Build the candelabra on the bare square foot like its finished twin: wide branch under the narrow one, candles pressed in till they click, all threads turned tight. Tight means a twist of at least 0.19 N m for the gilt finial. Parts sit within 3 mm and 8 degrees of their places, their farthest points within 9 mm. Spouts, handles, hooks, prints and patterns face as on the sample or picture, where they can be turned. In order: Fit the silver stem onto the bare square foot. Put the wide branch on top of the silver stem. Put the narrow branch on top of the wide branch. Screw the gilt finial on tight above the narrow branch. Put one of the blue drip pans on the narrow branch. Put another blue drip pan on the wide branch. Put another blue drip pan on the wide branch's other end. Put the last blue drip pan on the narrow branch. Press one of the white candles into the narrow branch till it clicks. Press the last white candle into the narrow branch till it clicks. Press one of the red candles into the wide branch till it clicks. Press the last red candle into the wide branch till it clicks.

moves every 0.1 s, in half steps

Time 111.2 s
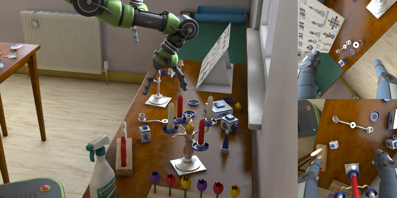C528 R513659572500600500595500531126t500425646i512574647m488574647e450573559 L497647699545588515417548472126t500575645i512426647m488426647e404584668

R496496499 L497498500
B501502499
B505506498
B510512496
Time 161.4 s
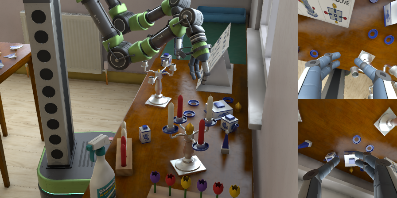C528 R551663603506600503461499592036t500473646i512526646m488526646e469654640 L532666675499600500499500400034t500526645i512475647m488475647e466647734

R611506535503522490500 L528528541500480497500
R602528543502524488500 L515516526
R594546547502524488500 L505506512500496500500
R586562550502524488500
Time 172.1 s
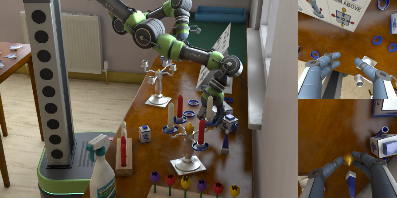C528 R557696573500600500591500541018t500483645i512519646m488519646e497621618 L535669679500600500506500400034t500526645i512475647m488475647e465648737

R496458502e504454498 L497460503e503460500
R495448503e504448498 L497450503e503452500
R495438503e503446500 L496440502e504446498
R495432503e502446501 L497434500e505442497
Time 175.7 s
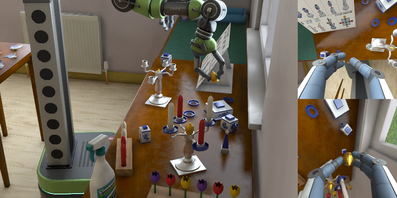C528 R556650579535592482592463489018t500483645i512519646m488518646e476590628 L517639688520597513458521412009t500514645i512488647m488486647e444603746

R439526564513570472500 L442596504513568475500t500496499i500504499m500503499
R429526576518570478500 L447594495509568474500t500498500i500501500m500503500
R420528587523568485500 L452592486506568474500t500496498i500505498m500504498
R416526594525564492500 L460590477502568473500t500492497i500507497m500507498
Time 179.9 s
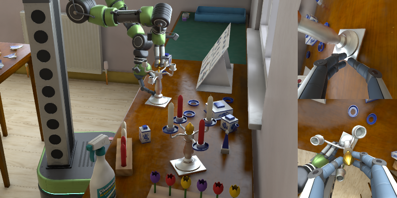C528 R508664645499600498516499401018t500483645i512519646m488518646e428608653 L504705658550571450421561508002t500509645i512490646m488490646e447599733

R504512501
R500512500 Lt500519506
R500514500
R500514500 Lt500519506
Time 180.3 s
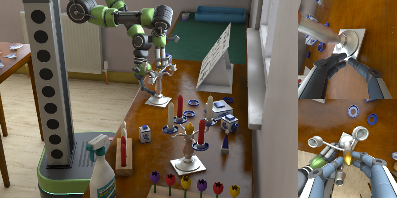C528 R508666645499600498516498401018t500483645i512519646m488518646e429608653 L504705658550571450421561508002t500509645i512490646m488490646e447599733

Lt500520506
hold
R500500500
Lt500521506
hold
R500500500500504500500t500509497m500490496
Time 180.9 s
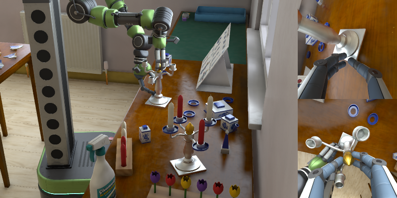C528 R508668645499600498516498401018t500483645i512519646m488518646e429608653 L504705658550571450421561508002t500510645i512490646m488490646e447599733

R501500498503514500500
R503500497503534500500t500505498i500494498m500494498 L497510503t500522505
R503500497503570500500t500501500i500499500m500499500
R503500497501600498500t500501500i500501500m500500501
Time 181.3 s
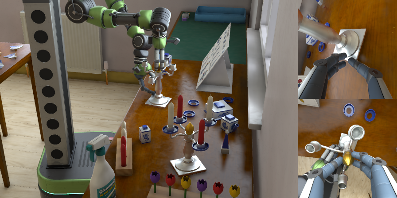C528 R508668645499600500496500400019t500482645i512518646m488518646e426608653 L504705658550570450421561508003t500510645i512490646m488490646e447599734

R501500498501620498500i500501500
R501502498500624500500i500499500 Lt500522505
R501502498500626500500i500499500m500499499 L495512503
R500502497498624499500
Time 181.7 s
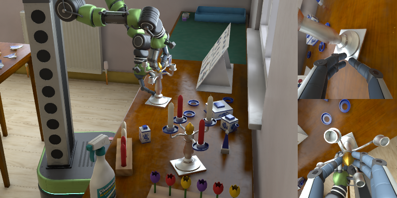C528 R509668644498600500428499430021t500481645i512519646m488519647e415607657 L504705658550570449422562508004t500511645i512490646m488490646e447599734

R498502499500618497500t500503499
R498500499500604497500t500500499i500503500m500503500 Lt500521506
R498502499498542499500t500498499i500505500m500505500
R500502500498468499500i500506500
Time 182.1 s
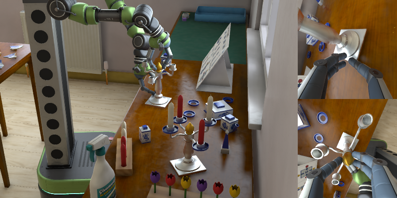C528 R509668644500600501402500482022t500480645i512520646m488520646e407606657 L504705658550570449422562508004t500511645i512490646m488490646e447599734

R499502502500410500500t500498499i500503500m500502500
R500500500500382500500i500499500
R502498501501370498500m500499500
R502498501501366498500
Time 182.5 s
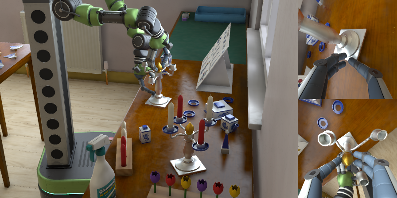C528 R508668644499600500431499428028t500478644i512523646m488523646e414607657 L504705658550570449422562508004t500511646i512490646m488490646e446599734

R502500501503364500500t500502501i500495500m500496500
R500500500502364501500i500496500m500496500 Lt500522505
R500498500502416501500t500502501m500496500
R501498498502504501500t500501500m500498500
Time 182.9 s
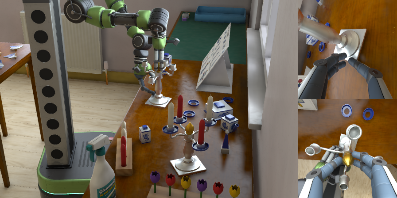C528 R508668645500600500500500400023t500480645i512520647m488520646e427608653 L504705658550570449422561508003t500511646i512490646m488490646e446599734

R501500498499582502500t500504499i500495499m500496499
R498500499499622502500t500506498i500494498m500495498
R498500499500632500500t500503499i500497499m500497499
R500498500501634498500t500503499m500497499
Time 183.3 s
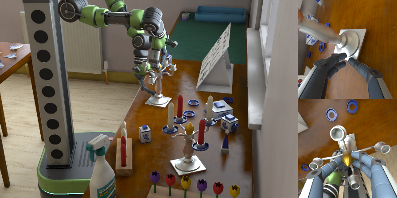C528 R509668644499600500443499418020t500481645i512517646m488518646e418607656 L504705658550570449422562508003t500511645i512490646m488490646e447599734

R500498500500630497500t500504498i500497499m500497499
R499498502498624499500t500506498i500496499m500496499
R500498500498598499500t500504499i500497499m500497499 Lt500523505
R499498502500528497500t500501500i500499500m500499500
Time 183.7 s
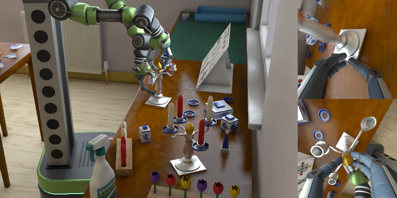C528 R509668644499600501402499478019t500481645i512517646m488518646e408606657 L504705658550570449422562508003t500511645i512490646m488490646e446599734

R499498502500456497500t500499500i500501500m500501500
R499500502498402499500t500497500i500503500m500503500
R502500501500378500500i500503500m500504500
R502500501501368498500m500503500
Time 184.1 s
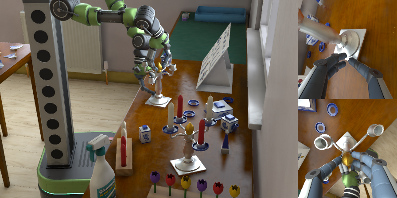C528 R508668644499600500420499440025t500478645i512519646m488520646e412607658 L504705658550570449422562508004t500511645i512490646m488490646e447599734

R503498500501366498500i500499500m500499500
R500498500503366500500t500501500m500499500
R500498500502370501500t500505499i500495499m500496499
R500498500502432501500t500509497i500492498m500493498
